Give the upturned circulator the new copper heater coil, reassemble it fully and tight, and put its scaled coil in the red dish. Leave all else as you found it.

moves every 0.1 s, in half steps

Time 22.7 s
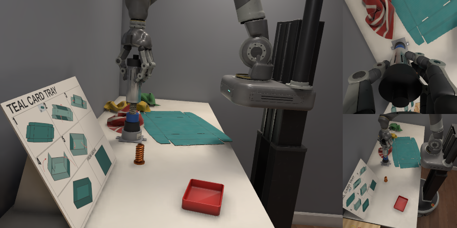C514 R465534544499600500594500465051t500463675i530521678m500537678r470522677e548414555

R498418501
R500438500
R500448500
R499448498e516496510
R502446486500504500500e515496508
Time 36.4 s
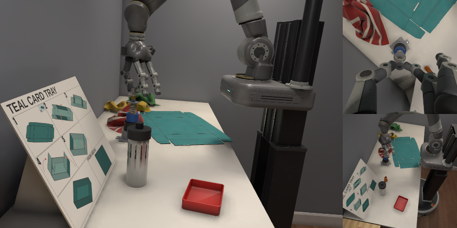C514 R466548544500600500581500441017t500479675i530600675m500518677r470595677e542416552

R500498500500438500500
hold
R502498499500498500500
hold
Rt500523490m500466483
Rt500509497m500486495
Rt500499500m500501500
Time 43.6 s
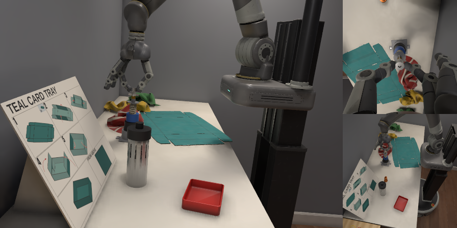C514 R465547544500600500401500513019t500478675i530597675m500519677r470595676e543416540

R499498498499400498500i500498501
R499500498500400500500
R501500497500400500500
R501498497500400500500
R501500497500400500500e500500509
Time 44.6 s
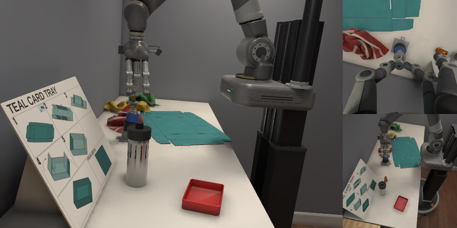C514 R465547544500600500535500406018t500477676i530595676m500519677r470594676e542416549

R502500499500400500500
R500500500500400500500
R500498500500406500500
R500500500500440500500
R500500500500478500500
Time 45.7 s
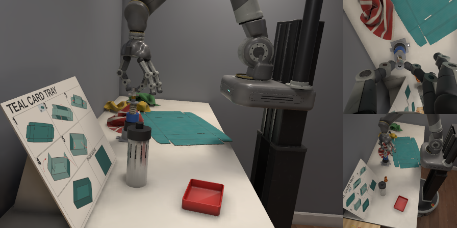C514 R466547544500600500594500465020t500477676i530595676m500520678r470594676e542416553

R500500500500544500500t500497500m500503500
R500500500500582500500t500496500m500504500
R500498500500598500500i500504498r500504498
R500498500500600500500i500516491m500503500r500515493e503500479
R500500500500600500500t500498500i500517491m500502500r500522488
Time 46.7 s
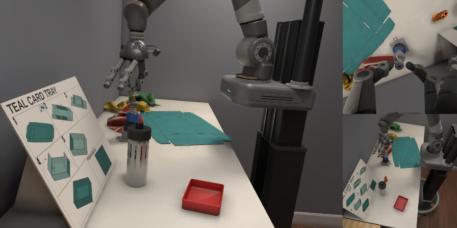C514 R465547544500600500444500417032t500471676i530622659m500526678r470623658e542416545

R500498500500600500500r500502498
R500500500500600500500
R500500500500598500500
R500498500500598500500
R501498502500600500500
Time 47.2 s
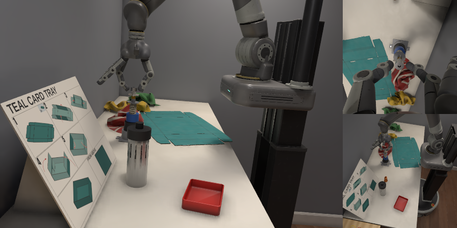C514 R465547544500600500400500500032t500471676i530624657m500526678r470624657e543416541

R501500502500600500500
R500500500500600500500e501504475
R500500500500600500500
R502500499500600500500
R501500502500600500500
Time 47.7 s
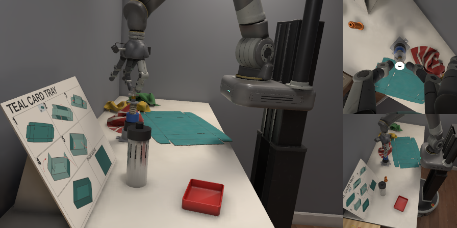C514 R465547544500600500445500584032t500471676i530624657m500526678r470624657e543417535

R500498500500600500500
R500498500500598500500
R502500499500598500500
R502500499500600500500
R500500500500600500500e501510462
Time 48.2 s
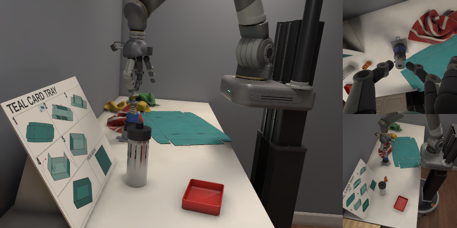C514 R466546544500600499539501592032t500471676i530624657m500526678r470624657e543419529

R500500500502600499500
R502500499502600499500
R500500500501600502500
R500500500500600500500
R500500500500600500500
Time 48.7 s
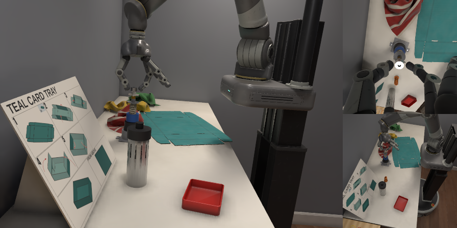C514 R466546544500600500596500528032t500471676i530624657m500526678r470624657e543423517

R499500498500598500500
R500500500500598500500
R500500500502600499500
R500500500502592499500t500504500m500496500
R499500498500554500500t500505500m500495500
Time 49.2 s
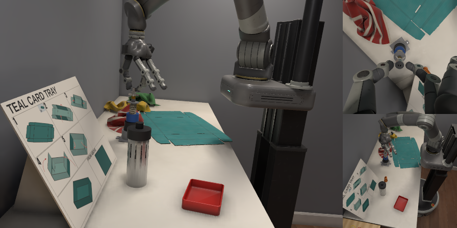C514 R466546544500600500578500438031t500472676i530624657m500526678r470624657e542432500

R500500500500516500500t500505500m500495500e497516481
Rt500505500m500495500e496514484
Rt500502500m500495500e497512486
R500500500500498500500t500501500m500499500e498512487
Rt500505498i500499501m500493497r500498502e497514486
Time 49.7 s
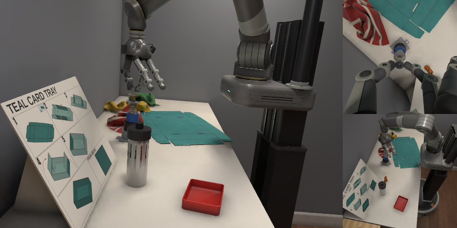C514 R466546544500600500574500433022t500476676i530624657m500521679r470624657e542436496

R500500500500498500500t500509497i500495504m500487495r500494505e497514486
R500500500500490500500t500512496i500491507m500482493r500493506e498508492
R501500502500454500500i500492507r500492506
R501500502500418500500t500512496i500492506r500492506
R501500502498402501500i500492506r500492506
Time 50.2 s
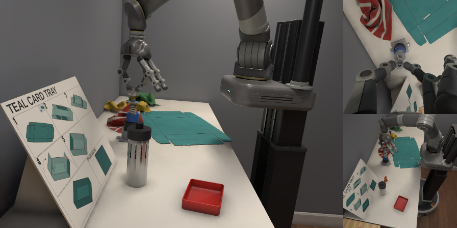C514 R466546544500600500596500471018t500478676i530614666m500519678r470614665e542434499

R501500502500398500500i500492505r500492505
R500500500500400500500i500492505r500492505
R500500500500402500500i500492505r500492505e503462568
R500500500500402500500i500492504m500483493r500492505
R500498500500400500500i500494503r500492505
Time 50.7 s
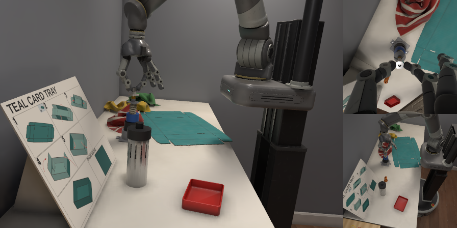C514 R466546544500600500583500555018t500478676i530603673m500519678r470604672e543423516

R500498500500400500500i500496502r500492504
R498500501500400500500i500495502
R498500501500398500500
R500500500500398500500r500498501
R498500501500400500500
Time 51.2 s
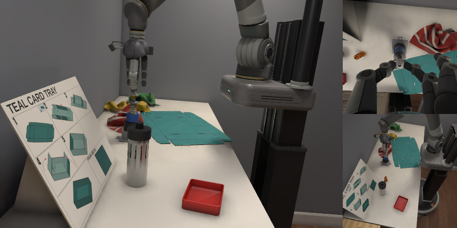C514 R466546544500600500489500599018t500478676i530595676m500519678r470596676e544418528

R498500501499400498500
R499498498499398498500
R499500498500398500500
R499500498498398501500
R499498498498398501500
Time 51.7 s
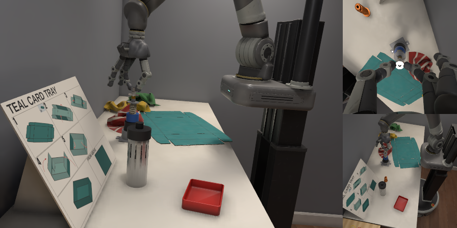C514 R465546544500600500416500554018t500478676i530595676m500519678r470595676e543417536

R499500498500398500500
R499500498500398500500
R499498498500400500500
R499500498500400500500
R499500498500398500500
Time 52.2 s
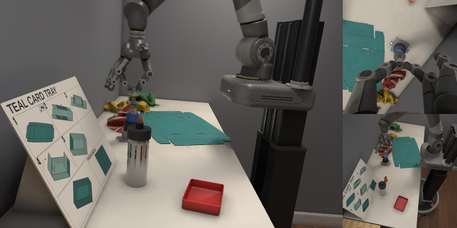C514 R465546544500600500413500450018t500478676i530595676m500519678r470595676e543416542

R501498497500398500500
R501500497500400500500e499500507
R501500497502400499500
R501500497502398499500
R502500499499398498500
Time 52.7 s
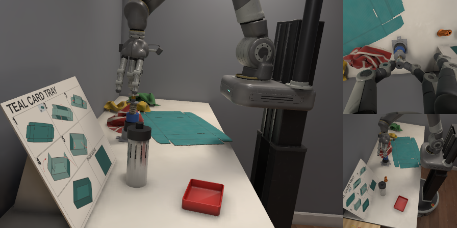C514 R465546544500600500484500401018t500478676i530595676m500519677r470595676e543416545

R502498499499398498500
R502500499500398500500
R502500499500398500500
R500498500500402500500
R500498500500424500500
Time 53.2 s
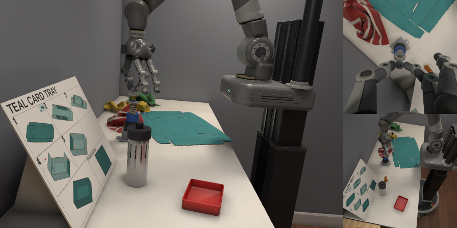C514 R465546544500600500579500438018t500478676i530595676m500519678r470595676e543416550

R500498500500450500500
R501498502500476500500
R500498500500494500500
hold
hold
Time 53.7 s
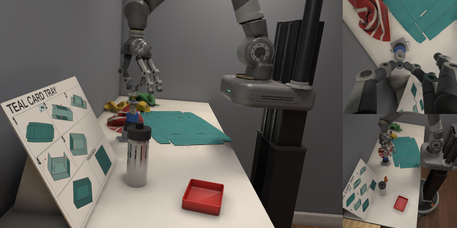C514 R466545544500600500588500452018t500478676i530595676m500519678r470595676e543415551

R500498500500484500500
R501498502500470500500
R501498502500478500500
hold
hold
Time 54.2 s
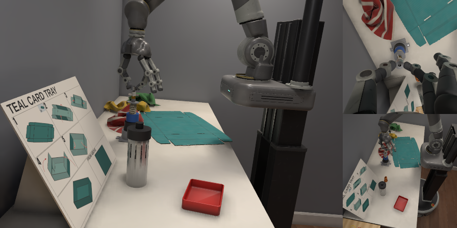C514 R466545544500600500594500466018t500478676i530595676m500519678r470595676e543415551

R500486500
R498472496
R491464487500498500500
R480466474500496500500
R464486460500494500500
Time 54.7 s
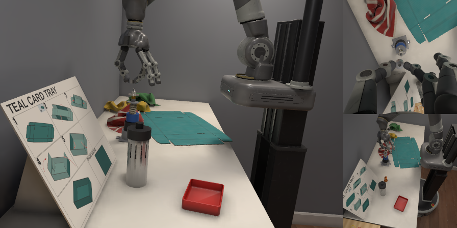C514 R462537540500600500595500467018t500478676i530595676m500519678r470595676e545415551

R456516448500492500500
R454546445500492500500
R459564449500492500500e434534475
R464576455498494501500e435540472
R468582458498494501500
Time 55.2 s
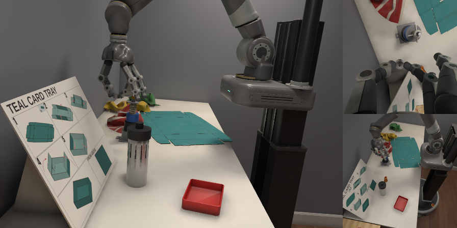C514 R451553526501600500597499474018t500478676i530595676m500519678r470595676e529423545

R469586462499494503500
R470588463499494503500
R475590468
R478592475499496503500e441554494
R484594481e444556499
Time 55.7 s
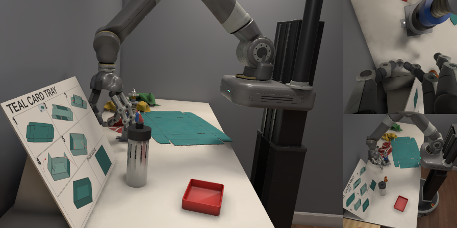C514 R444578517501600500598499479018t500478676i530595676m500519678r470595676e511438540

R489592488499498503500
R493580490
R495562494
R499538498
R501518502
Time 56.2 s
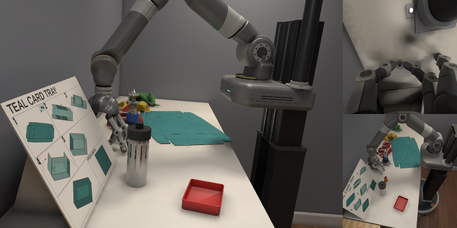C514 R442596515500600500598500479018t500478676i530595676m500519678r470595676e501450538

hold
hold
hold
Rt500509497i500499500m500488496
Rt500503499i500499500m500496499
Rt500499500i500501500m500501500
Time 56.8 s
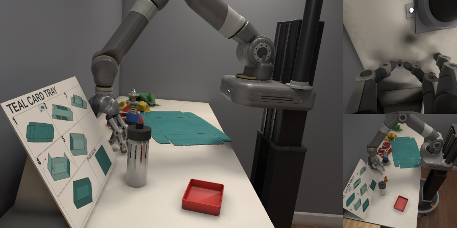C514 R442596515499600500598501479019t500478676i530594676m500520678r470595676e501450538

Rt500498500i500501500m500502500
Rt500496500m500503500
R500500500500502500500t500495500m500504500
R500488500t500493500i500514492m500506500r500514492
R500472500t500494500i500517491m500506500r500519489
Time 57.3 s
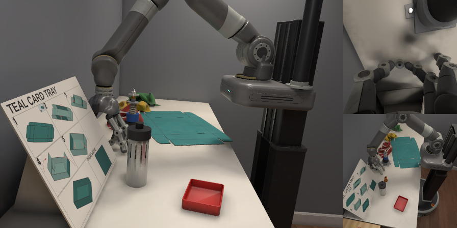C514 R442595515500600500598500479029t500473676i530598675m500524678r470597675e502450538

R503446501t500497500i500517490m500503500r500520488
R504424504500504500500i500515489r500517488
R506412508499508498500i500512490r500512491
R512408514501510497500t500504500i500511492m500496500r500509493e548448507
R516410523502516499500t500502499i500505496m500497499r500504497
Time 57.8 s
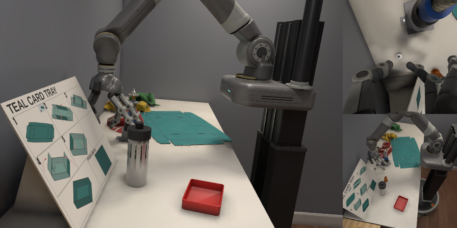C514 R444577517500600499597500475035t500470676i530620660m500527678r470622659e512437541

R523412529500524500500t500506499i500498502m500491498r500498501
R531416538499530498500t500501500i500501499m500499500r500500499
R533420544501532497500t500504499i500498502m500494498r500499501
R534422546501534497500t500501501i500503498m500502501r500503498
R536424545501536497500t500502500i500501500m500497500r500500501
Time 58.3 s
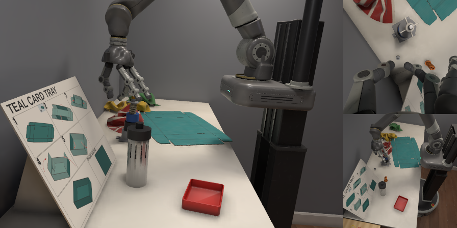C514 R451553526499600500587501451023t500474675i530623659m500521676r470624658e530422546

R540434549499540498500t500506499i500494505m500491498r500496503
R543448554499542498500t500499501i500500499m500502501r500500499
R543472554501542497500i500503497r500502498
R538496548502538499500t500497501i500505496
R526510534502526499500i500505496
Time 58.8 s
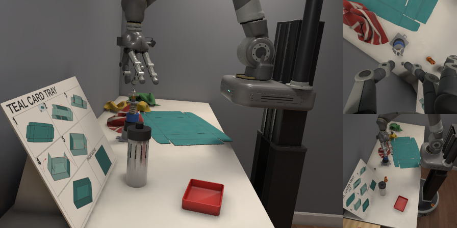C514 R463540540499600499562500422023t500475676i530620661m500521678r470624657e545415549

R514512520501514497500i500505496
R506508508501506497500i500503497
R501502502500502500500
R500500500
hold
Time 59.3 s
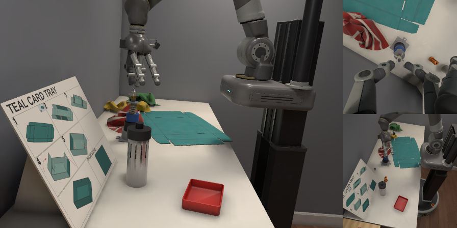C514 R466541544500600500554500416025t500474676i530624657m500523678r470625657e546415550

hold
hold
hold
hold
hold
R500510500500488500500
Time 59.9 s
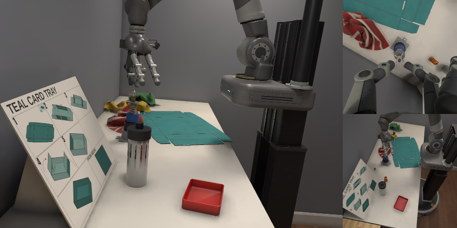C514 R466542544500600500555500416026t500474676i530624657m500523678r470625657e546415550

R500522500500476500500
R500534500500472500500
R500540500500474500500
R500530500500484500500
R500518500500494500500t500504500m500496500
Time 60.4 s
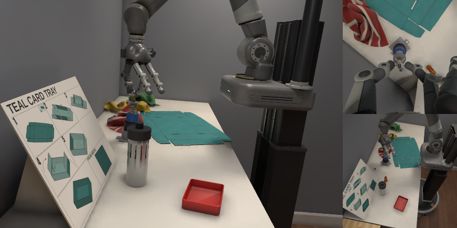C514 R465550544500600500571500430025t500474676i530625657m500523678r470625657e540417550

Rt500505500m500495500
R500502500t500505500
Rt500505500m500495500
R500500500500502500500t500505500m500495500
Rt500505500m500495500
